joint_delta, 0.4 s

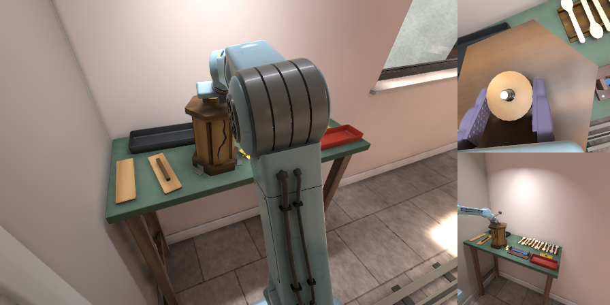R joints -16 17 -27 89 2 36 166, 663 -55 1304, 70 -11 -71, -16 -99 0, 47. Torso joints 593. Base. Head -21 38. Camera 21 154 1593, 74 -28 -61, -35 -94 0

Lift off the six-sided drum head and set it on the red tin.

R476503465487514519482491 B500500500 E501500
